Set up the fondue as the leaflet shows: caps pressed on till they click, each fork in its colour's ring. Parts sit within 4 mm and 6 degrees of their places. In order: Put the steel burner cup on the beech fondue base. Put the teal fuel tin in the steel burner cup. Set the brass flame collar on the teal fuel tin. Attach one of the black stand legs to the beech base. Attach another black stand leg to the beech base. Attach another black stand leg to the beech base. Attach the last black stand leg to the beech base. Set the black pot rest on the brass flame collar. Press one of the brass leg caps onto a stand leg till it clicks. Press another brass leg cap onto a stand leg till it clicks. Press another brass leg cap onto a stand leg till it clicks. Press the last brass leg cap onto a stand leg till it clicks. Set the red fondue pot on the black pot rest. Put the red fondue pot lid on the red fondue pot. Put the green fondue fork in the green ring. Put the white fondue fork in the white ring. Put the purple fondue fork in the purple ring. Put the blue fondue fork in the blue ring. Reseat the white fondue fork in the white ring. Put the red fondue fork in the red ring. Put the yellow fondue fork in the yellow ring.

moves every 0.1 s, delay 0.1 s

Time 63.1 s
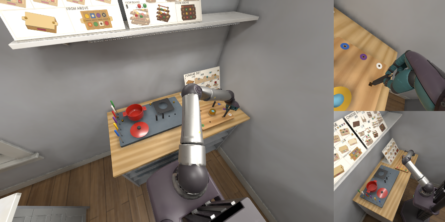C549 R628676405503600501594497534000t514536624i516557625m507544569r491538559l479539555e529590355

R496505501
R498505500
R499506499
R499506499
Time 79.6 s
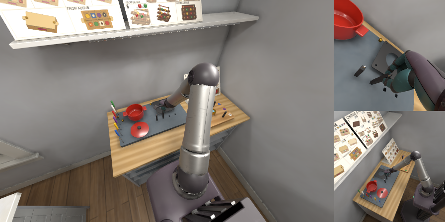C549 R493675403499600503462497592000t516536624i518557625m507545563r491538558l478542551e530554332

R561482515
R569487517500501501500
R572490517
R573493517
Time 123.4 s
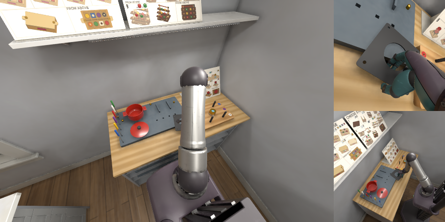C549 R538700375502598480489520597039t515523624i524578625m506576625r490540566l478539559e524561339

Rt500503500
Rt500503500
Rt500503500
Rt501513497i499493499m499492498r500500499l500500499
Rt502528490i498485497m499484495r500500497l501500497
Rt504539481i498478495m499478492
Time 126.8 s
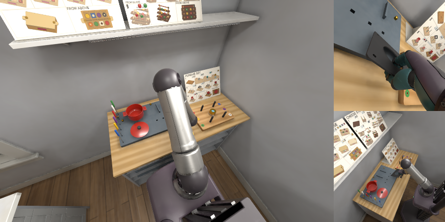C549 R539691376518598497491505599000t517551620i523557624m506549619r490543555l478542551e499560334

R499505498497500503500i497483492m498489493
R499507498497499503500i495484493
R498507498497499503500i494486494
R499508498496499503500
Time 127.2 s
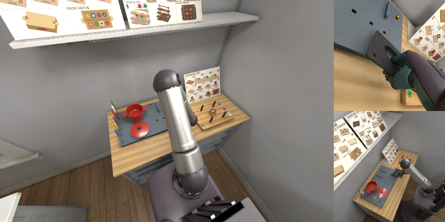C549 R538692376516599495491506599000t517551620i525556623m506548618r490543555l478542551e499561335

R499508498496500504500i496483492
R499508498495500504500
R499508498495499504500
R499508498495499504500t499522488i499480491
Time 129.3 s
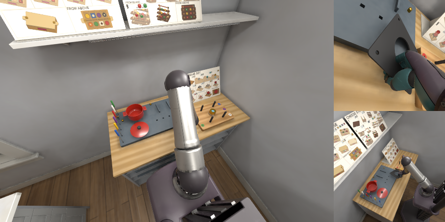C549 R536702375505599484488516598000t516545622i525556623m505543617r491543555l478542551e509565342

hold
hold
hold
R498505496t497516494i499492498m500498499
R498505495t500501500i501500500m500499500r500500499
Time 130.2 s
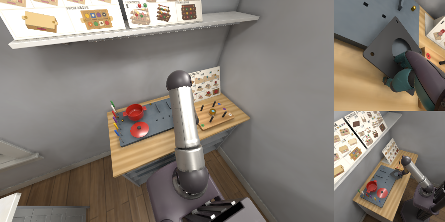C549 R535703373504598481486519597002t517538624i524561623m504547618r491543555l478542551e511566342

Rt498475500i500524501m500529505l500499503
Rt499479499i498519500m504527502r499499507l501498506
R500500499500500500500t500494501i499501501m503509502
Rt500502501i499491500m502499501r500500504l500500503
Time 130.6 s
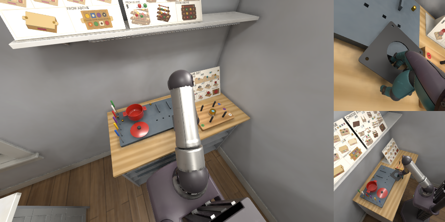C549 R535703373502598481486519597054t515514623i524587625m504579624r490540562l478540555e513565342

R500500500t500505501i500488500m501494501l500500502
Ri500494500
hold
Rt500501500
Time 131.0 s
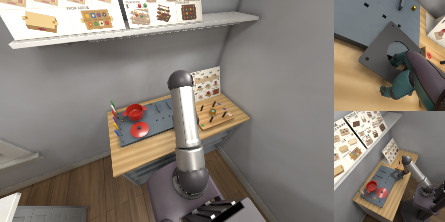C549 R535703373503598481486520597047t515516624i524577625m507577625r490540566l478539559e513565342

Rm500501500
hold
R500500499499500500500
R500498499495501500500
R499496500491501499500
R500494502488502499500
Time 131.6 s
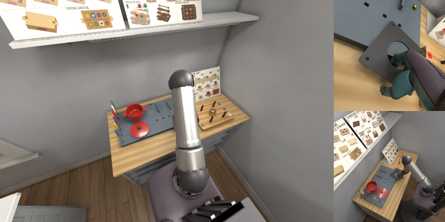C549 R535703373502598479486521597046t515516624i524577625m507578625r490540566l478539559e513565342

R500493504487502498500
R501493505487502498500
R501493505487502497500
R500494503486502497500
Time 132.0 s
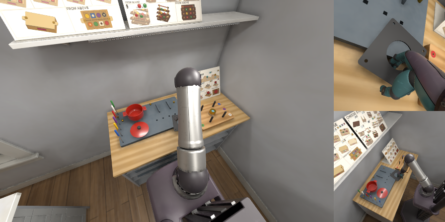C549 R535701374503593464488536593046t515516624i524577625m507577625r490540566l478539559e519562340

R500494502486502497500
R500496501489502498500
R501497500493501499500
Rm499503500
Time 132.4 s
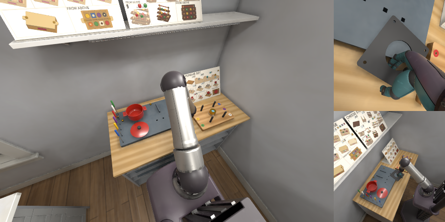C549 R535699374505588452491548587045t515516624i524577625m507575625r490540566l478539559e506566342

R501500499
Rm499503501
Rm500503501
Rt500505500i500495500m500497501
R500501501t500512500i500488500m500488500
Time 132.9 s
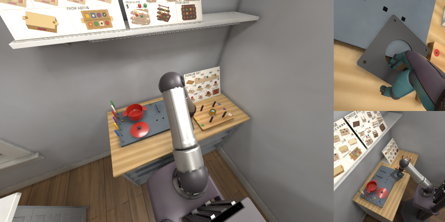C549 R535699374505587451492549587046t515516624i524577625m506577626r490540566l478539559e504567342

R500502503i500497500m500487500
R500503504t500511500i500502499m500487499
R500502504t500501499i500496499m500498498
R500501503t501511496i499489498m500495496r500500498l501500499
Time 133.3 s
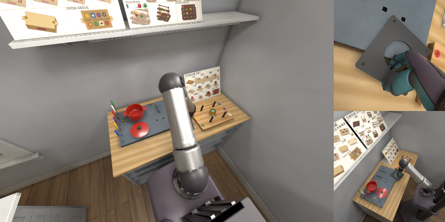C549 R535700375505587450491550586025t515529624i524574625m506565626r490540566l478539559e503568342

Rt503524490i498482496m500489494r500500497l501500497
Rt505536483i497477493m499482492
R500500501t504531485m499483492r500500497
Rt503524488i498478492m499481490r500500497l500500498
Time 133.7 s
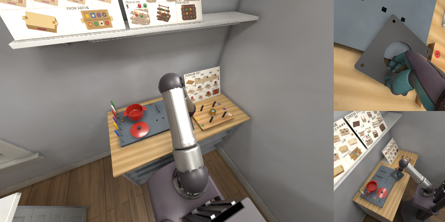C549 R535700376505587450492550586005t516544619i523564624m505562625r490540563l479539556e503569343

R501499500500500500500t503517492m500481489l500500498
Rt503514493i498482493m500482490r500500497l500501498
Rt502511495i497485494m501486492l500501498
Rt502508497i498490496m500489494r500501497l500501498
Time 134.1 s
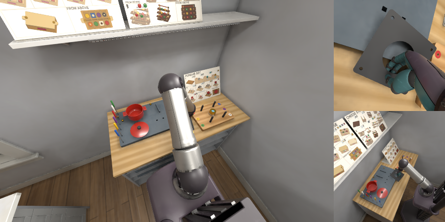C549 R535701376505586450492551586000t516545619i524560624m505560624r490540560l479540554e503569343

Rt501504499i499492497m501491495l500501498
R499498500501500500500t500501500i499493497m500492495r500501498l500501498
Rt500498501i499493498m500493495
Rt500497502i498491497r499501499
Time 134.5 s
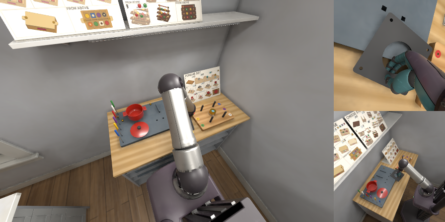C549 R535700376505586449492551586003t516544619i524563625m506561625r490541557l478541551e503570343

Rt500499501i498490496
Rt501501500i498489496m500490493r500501499
Rt501504499m500488493r500501499
R499497500t502508498i498487496m499487492
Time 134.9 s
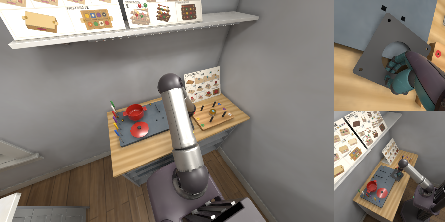C549 R535700376505586449492551586004t515543619i523562625m506561625r490542556l478542551e502570343

R499491500t502509497i498486495m499486491
R500483500
R503474500t502506498i499488495m500487492
R507467501501499500500t502504499m499488493
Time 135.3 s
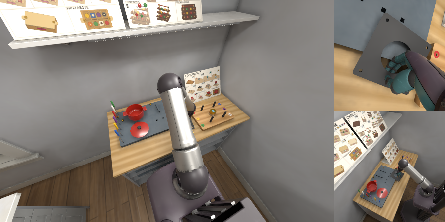C549 R535698376505586449492551586003t515543620i523562625m506561625r490543556l478542551e502569342

R519460506501498500500t502502500i499489496m499489493e501484488
R532457512500497500500t502501500i498490496
R546459517500496500500
R555464520500495500500t502500500
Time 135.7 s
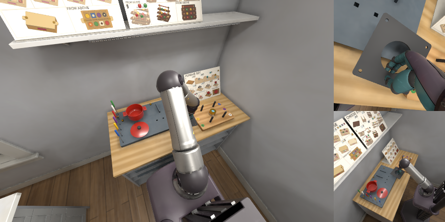C549 R541687378506586449490552585004t515543620i523562625m506561625r490543556l478542551e502564339

R561469521500495500500t502501500
R563474521500495500500t502504499i499488496m499488492e534509513
R565477522500494499500t503507498i498487495m499486491
R565480522500494499500
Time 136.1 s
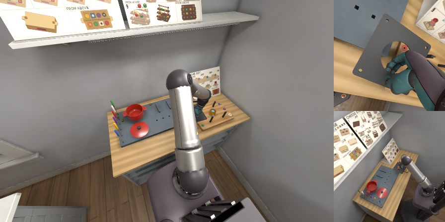C549 R560677385510585448486553584004t515542620i524562625m506561625r490543556l478542551e511564341

R565482522499494500500
R566483522499494500500
R566485523500494500500t503505499e546527515
R566487523500494499500
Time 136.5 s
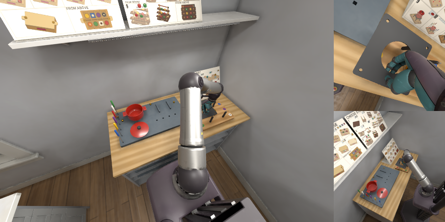C549 R581672392514583447480555581004t515543620i523562625m505560625r490543556l478542551e523570346

R563491522500495499500t503504500m500487492
R558496519500495500500t503503500i499488496
R546504515501496500500
R533511511501497500500t503501500i499489496m500488492
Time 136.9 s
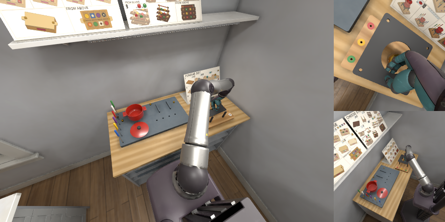C549 R601671400517582446476557579004t515543620i523562625m506561625r490543556l478542551e539581350

R519511506t502501500
Rt502500501m499489493
R503500501502499500500i498490496
hold
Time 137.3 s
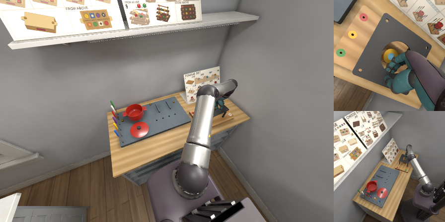C549 R607674402519582446475557578004t516542620i523562625m507561625r490543556l478542551e547589351

hold
R499497499502500501500
hold
Rt502502499i499490496
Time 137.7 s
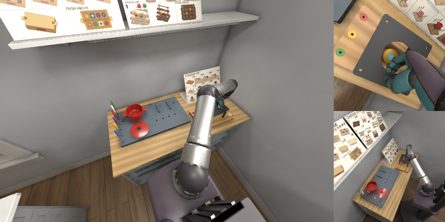C549 R608674402519582447474557578006t515541621i523562625m506561625r490543556l478542551e547589351

hold
hold
R500499500501501501500t503505499i499489496m500488492
R500501500500502502500t503508497i499488495m500487491
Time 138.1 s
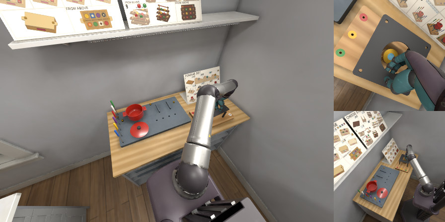C549 R608674402519583447474556578006t515540621i523562625m506560625r490543556l478542551e547589351

R501503500498503504500t503509497i499487495m499486491
R501504500497504505500
R501505500498504504500
R500505499t503508497
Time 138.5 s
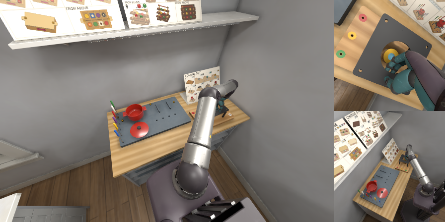C549 R608676402514581443475558577006t515540621i524562624m505560624r490543556l478542551e550592351

R499505499
R499505499t503506498i498489496m501487492
R499505499
R500504500
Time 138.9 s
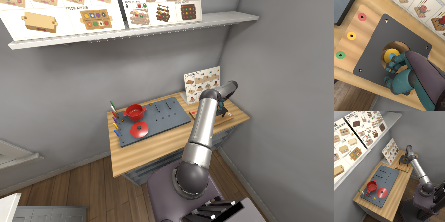C549 R608679402512581442476559577006t516540621i524562624m506560624r490543556l478542551e552595351

R499503500
R499503499t502506499
R499503499
R499503499t502505499
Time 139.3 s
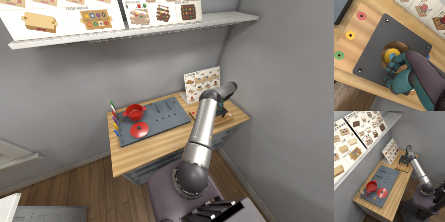C549 R608681402512581442476559577006t516540621i524562625m507560624r490543556l478542551e552597352

hold
R500500499
hold
R500500499
R499497499
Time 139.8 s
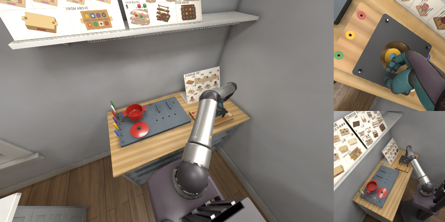C549 R608681402512581442476559577006t516540621i524562625m507560624r490543556l478542551e552597352

hold
hold
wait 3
R500499499500500500500t501504499i499492497m499491494
Rt500501500i499497499m500497498
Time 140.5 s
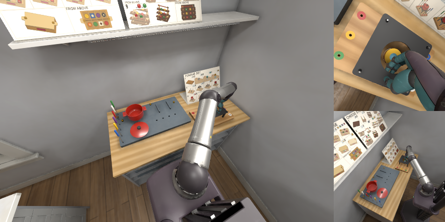C549 R608681402512581442476559577006t516540621i524562625m507560624r490543556l478542551e552597352

Rt500499500i500501500m500501500
Rt500496500i500503500m500503500
Rt500494501i500505500m500505500
Rt499481502i500514500m500514500r500500503l500499504
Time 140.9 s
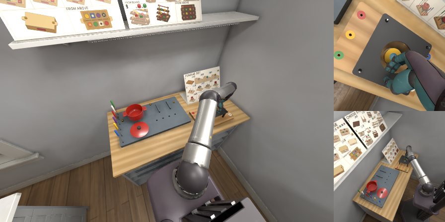C549 R608681402512580442476559577011t516538621i524565625m507563625r490543556l478542551e553598352

Rt499483503m499516500r500499504l500499503
Rt499486502i500507500m499510500r500498507l501498506
Rm500502500r500499504l500499503
Rt500497500r500501504l500500503
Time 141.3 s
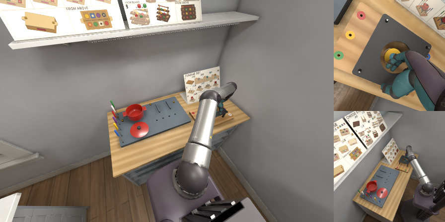C549 R608681403512581442476559577042t515520624i524577625m506578625r490541561l478540556e553598352

R499499499t500498500r500500502l500500502
R498499503r500500502
R496497508
R496489507r500499501l501500501
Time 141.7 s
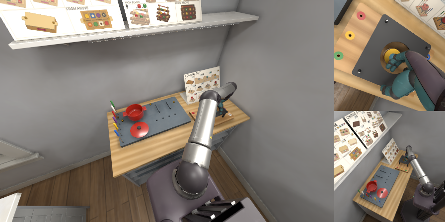C549 R608681403512581442476559577043t515518624i524576625m507576625r490541564l478540558e553598352

R496478505r500499501
R493471504502500500500
R485469507503501500500r500500501
R471474513506502500500
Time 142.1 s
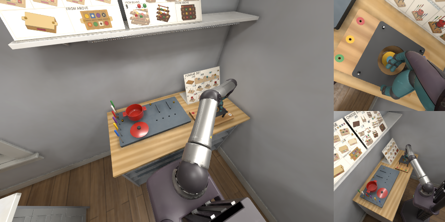C549 R606675406512581443476558578043t515518624i524576625m507576625r490540565l479540559e553596352

R458480520508504500500
R447488525510505501500
R441494527512505501500
R439499528512505501500e458480501
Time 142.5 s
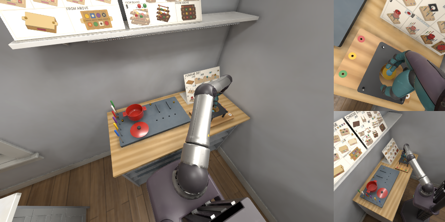C549 R593670412510586450479551583043t515518624i524576625m507576625r490540566l479540559e544588352

R438502529513505501500
R439504529512505501500
R439505529513505501500
R439506529513505501500
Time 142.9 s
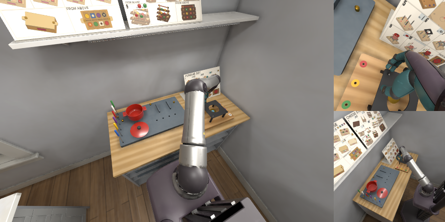C549 R574671423506592461483539590043t515518624i524576625m507576625r490540566l479540559e532581352

R439507529513505501500
R438509529512506501500
R439511528512506501500e464502499
R439512528512505501500
